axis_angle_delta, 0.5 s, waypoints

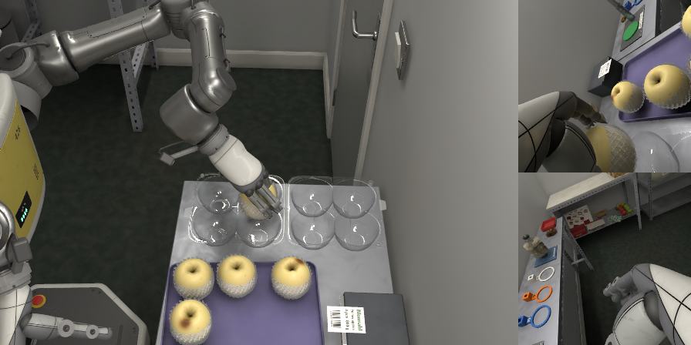R 356 -473 272, 76 -13 -64, -45 -82 -36, 104, tips 9 -10 133, 25 112 135, 7 113 135, -11 113 131. L 595 -35 129, 33 23 -92, -66 75 -5, 72, tips 11 -6 134, 26 -93 136, 7 -95 136, -12 -47 60. Base. Camera 580 -837 1023, 2 70 -71, 100 -2 0

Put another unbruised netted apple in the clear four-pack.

right position: 0.0 0.0 0.0; rotation: -0.98 -0.18 0.02 0.1
left position: -0.1 0.1 -5.2; gripper: 5.7; thumb: 0.1 -2.2 -0.1; index: -0.1 0.9 0.0; middle: 0.0 1.1 -0.1; ring: 0.0 0.0 0.0
base: 0.0 0.0 0.0
